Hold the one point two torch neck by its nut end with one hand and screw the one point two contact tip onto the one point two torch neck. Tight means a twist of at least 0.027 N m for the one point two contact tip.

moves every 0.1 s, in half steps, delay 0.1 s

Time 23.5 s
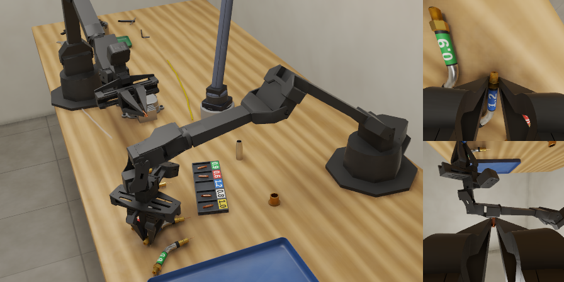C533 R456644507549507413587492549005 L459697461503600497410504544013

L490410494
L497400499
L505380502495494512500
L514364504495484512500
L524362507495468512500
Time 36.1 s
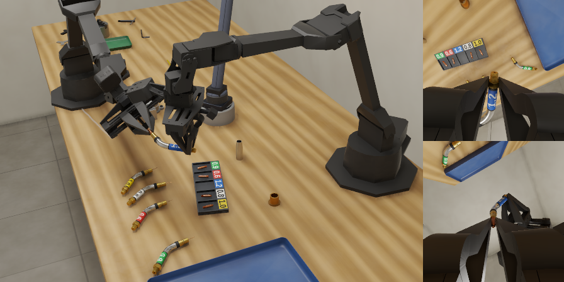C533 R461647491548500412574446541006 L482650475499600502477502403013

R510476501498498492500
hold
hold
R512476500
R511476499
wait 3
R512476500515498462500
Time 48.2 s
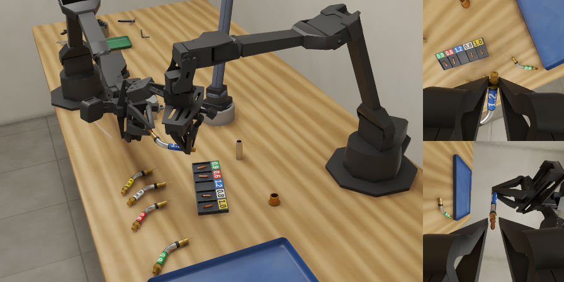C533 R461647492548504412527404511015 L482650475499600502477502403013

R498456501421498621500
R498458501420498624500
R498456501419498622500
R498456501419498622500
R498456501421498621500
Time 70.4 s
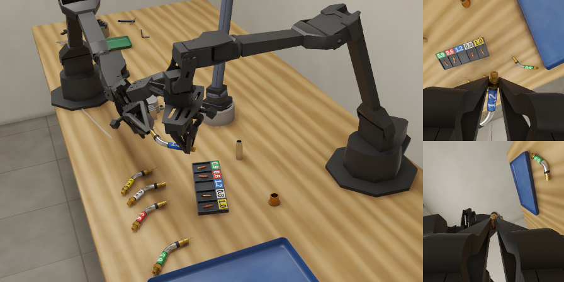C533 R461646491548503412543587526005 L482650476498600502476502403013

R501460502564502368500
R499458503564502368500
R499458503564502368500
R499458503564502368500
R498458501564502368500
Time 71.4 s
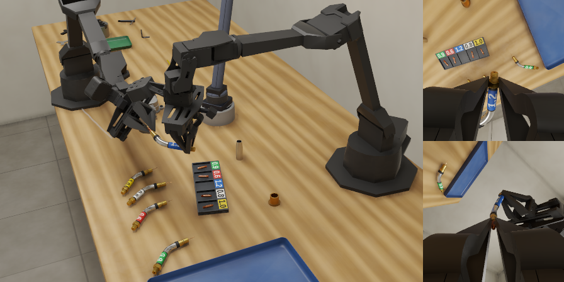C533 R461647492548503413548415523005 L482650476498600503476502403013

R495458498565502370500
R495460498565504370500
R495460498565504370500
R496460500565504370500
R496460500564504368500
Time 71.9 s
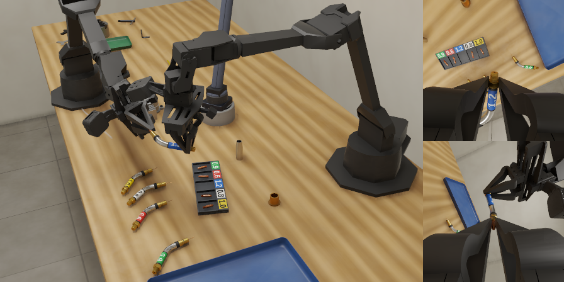C533 R462647492549503413455415472005 L482650476498600502476502403013

R496460500561502375500
R496460500543502408500
R496460500521502447510
R496460500504500477500
hold
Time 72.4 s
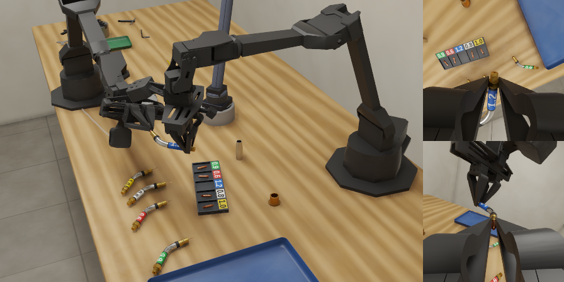C533 R461646492548503413416472453008 L482650476498600502476502403013

hold
R496460500489500501500
R496460500471500534500
R496460500448500575500
R496460502431500607500
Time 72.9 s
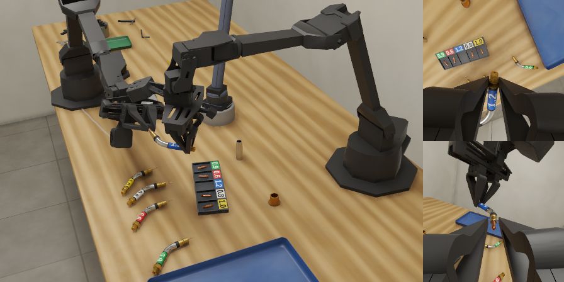C533 R461646492549503413417470453015 L482650476498600502476502403013

R496460502423500618500
R498460501423498620500
R499460503422498623500
R499460503422498623500
R499460503420498624500
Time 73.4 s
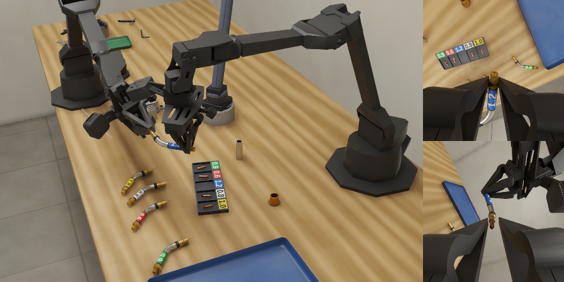C533 R461646492548503413473406482015 L482650476498600502476502403013

R499460503422498623500
R499460503422498623500
R499462503420498624500
R498462501420498624500
R498460501420498624500
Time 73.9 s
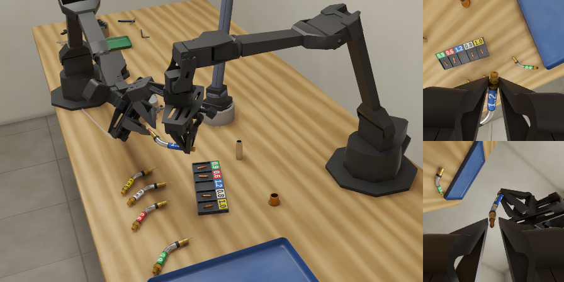C533 R461646492548503413557423529015 L482650476498600502476502403013

R498462501422498623500
R498462501422500623500
R498462501422500623500
R498460501422500623500
R501460502422498623500
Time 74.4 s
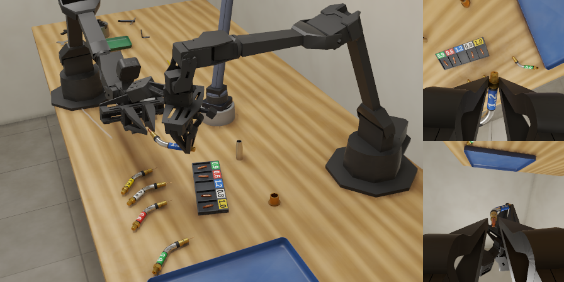C533 R461646492548503412586515548015 L482650476498600502476502403013

R501460502422498623500
R501460502422498623500
R501460502422498623500
R501460502422498623500
R501460502422498623500
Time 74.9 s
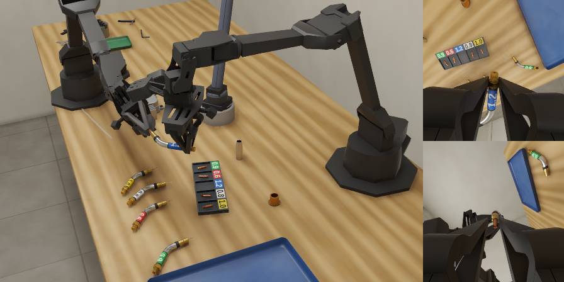C533 R461646491548503412532592521015 L482650476498600502476502403013

R501460502425498617500
R501460502443498584500
R501460502466498546500
hold
R499460503490500503500
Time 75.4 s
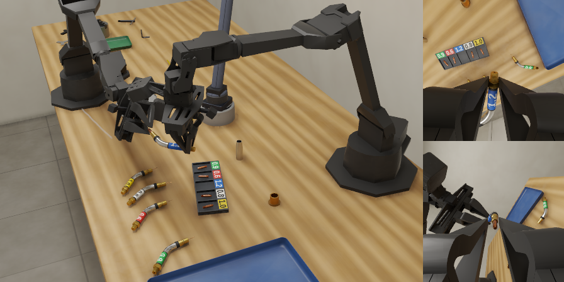C533 R461646492548503412462591482015 L482650476498600502476502403013

R498460501
hold
R498460501493500495485
hold
hold
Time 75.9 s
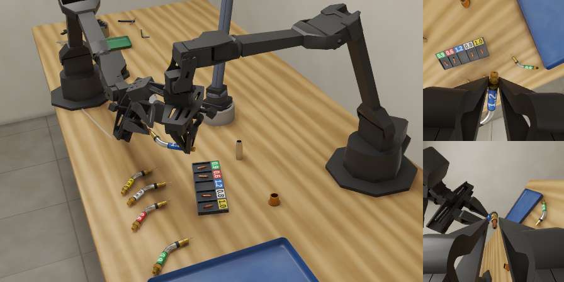C533 R461646492548503413459589481014 L482650476498600502476502403013

hold
R499460503497500490500
R499460503515500457500
R499460503537502418500
R501460502555502388500
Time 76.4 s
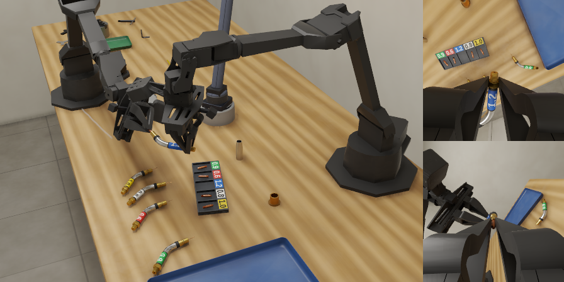C533 R461646492548503413464592483005 L482650476498600502476502403013

R501460502563502374500
R501460502565502370500
R501460502564502368500
R501460502564502368500
R501460502564502368500
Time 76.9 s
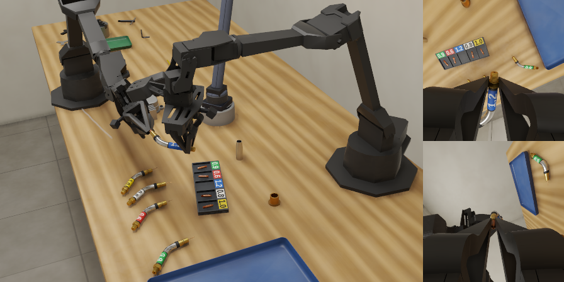C533 R461646492548503412542587526005 L482650476498600502476502403013

R501460502566502368500
R499460503566502368500
R501460502566502368500
R500460500564502368500
R500460500564502368500
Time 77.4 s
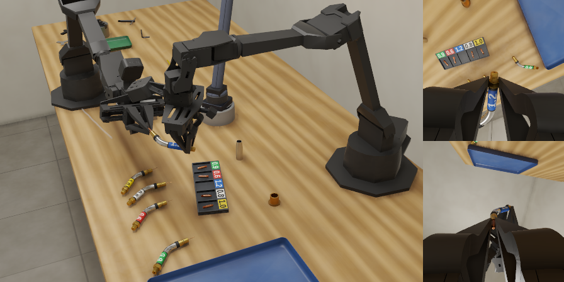C533 R461647492548503412587491548005 L482650476498600503476502403013

R500460500564502368500
R500460500564502368500
R500460500564502368500
R498460501564502368500
R498460501564502368500
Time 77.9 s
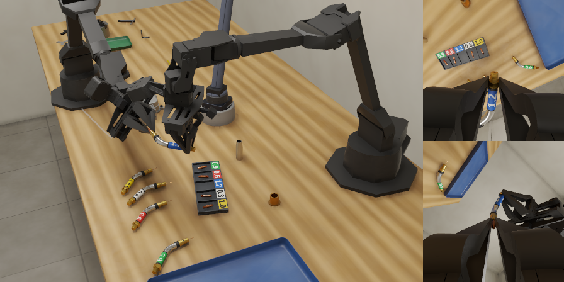C533 R461647492548503412540410519005 L482650476498600503476502403013

R497460499565502370500
R497460499565502370500
R497460499565502370500
R497460499565502370500
R497458499565504370500
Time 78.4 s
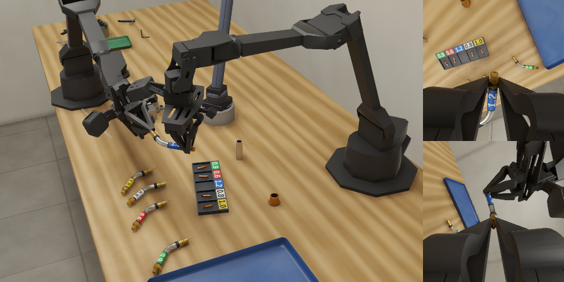C533 R461647492549503413462411475005 L482650476498600502476502403013

R497458499562504377500
R497458499543502408500
hold
hold
hold
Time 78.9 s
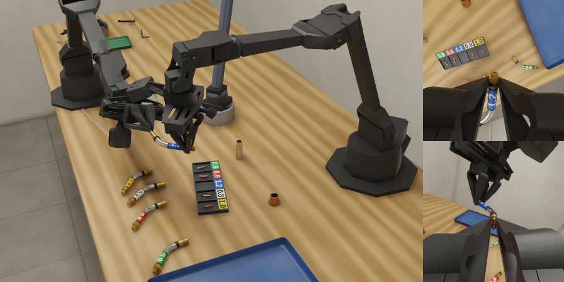C533 R461647492548504413416473452005 L482650476498600503476502403013

R498456501493500492500
hold
hold
R498456501492500493510
hold
hold
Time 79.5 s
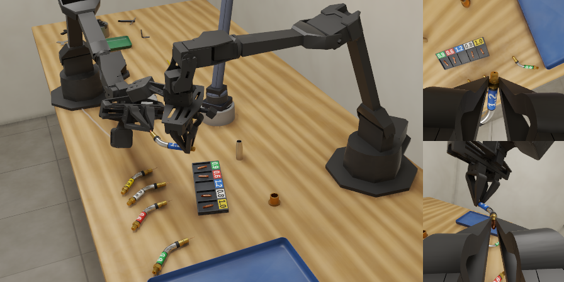C533 R461647492549504413416475452009 L482650476498600502476502403013

R498460501
R498460501482500517500
R498460501459500554500
R498462501439500593500
R498462501428500613500
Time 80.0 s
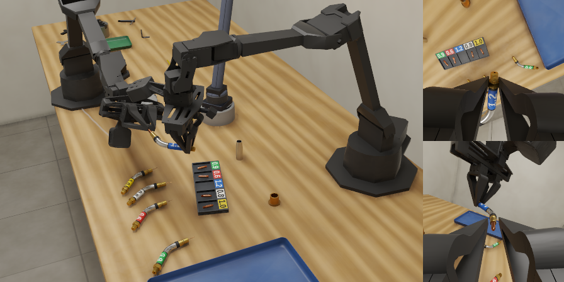C533 R461646492548503413422457455015 L482650476498600502476502403013

R498462501423498620500
R499462503422498623500
R499462503422498623500
R499462503422498623500
R499462503422498623500
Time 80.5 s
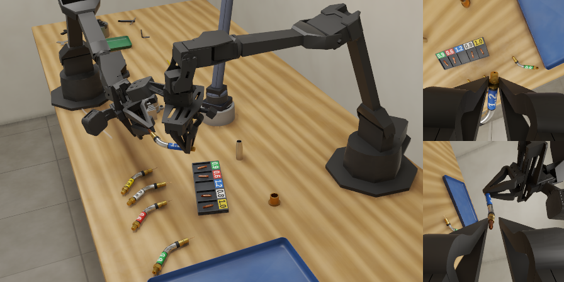C533 R461646492548503413482403487015 L482650476498600502476502403013

R499464503422498623500
R499464503420498624500
R499462503420498624500
R498462501421500626500
R498462501422500623500
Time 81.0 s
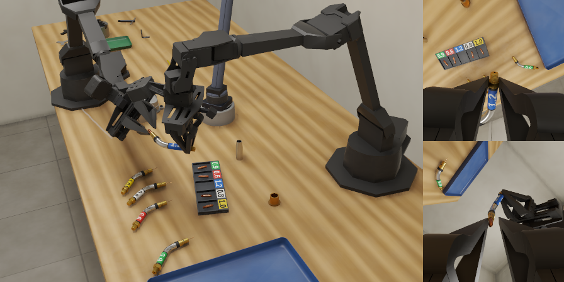C533 R461646492549503413569438537015 L482650476498600502476502403013

R498464501422500623500
R501464502424498622500
R501464502422498623500
R501464502422498623500
R501462502423498625500
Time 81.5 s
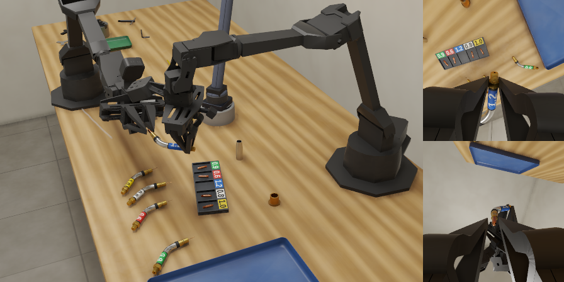C533 R461646491548503412585525547015 L482650476498600502476502403013

R501462502422498623500
R499462503422498623500
R501462502422498623500
R499462503420498624500
R499462503420498624500
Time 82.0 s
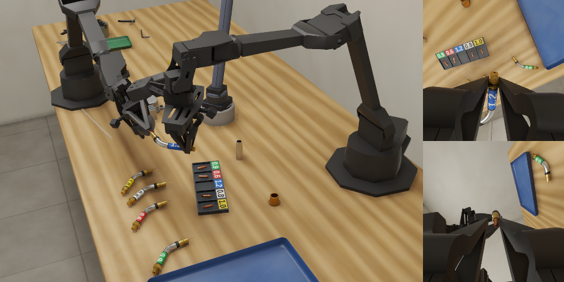C533 R461646492548503412524596516015 L482650476498600502476502403013

R499462503433498603500
R499462503455500564500
hold
hold
hold
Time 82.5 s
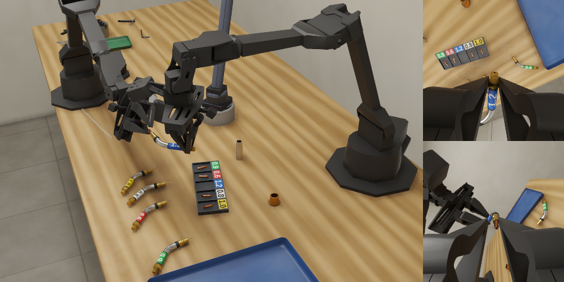C533 R461646492548503412460590481015 L482650476498600502476502403013

R498480501496500497500
R496494497499500498500
R496498497
hold
hold
hold
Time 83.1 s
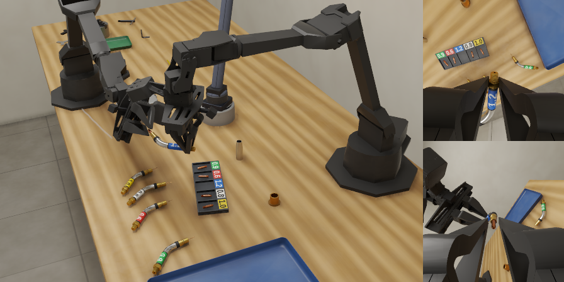C533 R461647491548503412460589481015 L482650476498600502476502403013

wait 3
R498474501496500497485
R498462501494500497500
R499460503
R498458501497500490500
R498458501516502459500
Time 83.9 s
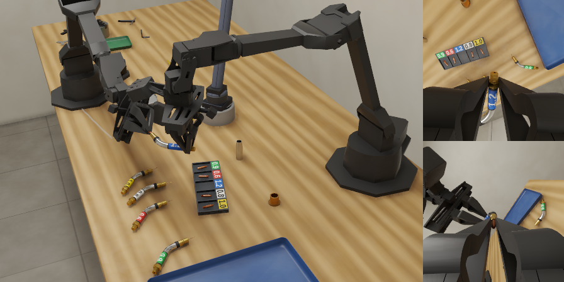C533 R461647491548503412459589481005 L482650476498600502476502403013

R496458502538502420500
R496458502554502390500
R498456501561504375500
R498456501564504371500
R498456501560504378500
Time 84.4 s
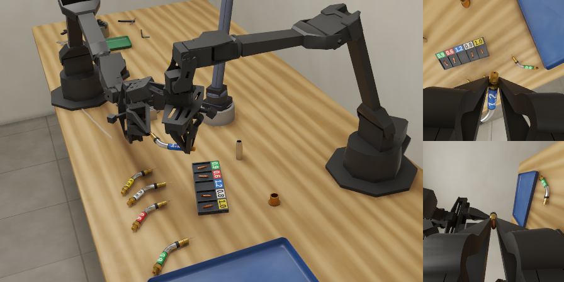C533 R461648491548504412515598513005 L482650476498600502476502403013

R499456503543502408500
hold
hold
hold
hold
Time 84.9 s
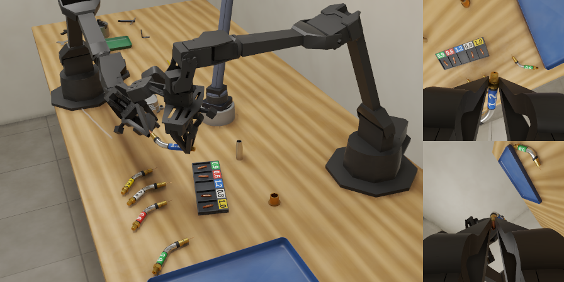C533 R461648491548504412556575535005 L482650476498600502476502403013

R499454503515502453500
R499454503534502422500
R499454503534502422500
R499454503519502448500
hold
